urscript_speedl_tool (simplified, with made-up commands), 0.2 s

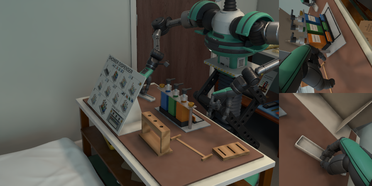R 20 779 1798, 0 100 0, -78 0 -63, 0, tips 15 41 124, 23 53 125, 8 53 124, -9 40 58, -21 40 52. L 331 701 1358, -32 87 -38, 68 -8 -73, 37, tips 15 -10 124, 15 -82 126, 6 -43 74, -10 -40 66, -22 -39 59. Base. Camera 1627, 0 40 92, 100 1 0

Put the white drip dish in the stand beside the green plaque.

right: speedl(in_tool([0.083, -0.034, -0.096, 0.00, 0.00, 0.06]), a=5)
right: rq_move(255)
right: set_thumb([0.000, 0.000, 0.000])
right: set_index([0.000, 0.000, 0.000])
right: set_middle([0.000, 0.000, 0.000])
right: set_ring([0.000, 0.000, 0.000])
right: set_little([0.000, 0.000, 0.000])
left: speedl(in_tool([0.000, 0.000, 0.000, 0.00, 0.00, 0.00]), a=5)
left: rq_move(155)
left: set_thumb([0.000, 0.000, 0.000])
left: set_index([0.000, 0.000, 0.000])
left: set_middle([0.000, 0.000, 0.000])
left: set_ring([0.000, 0.000, 0.000])
left: set_little([0.000, 0.000, 0.000])
set_base([0.000, 0.000, 0.00])
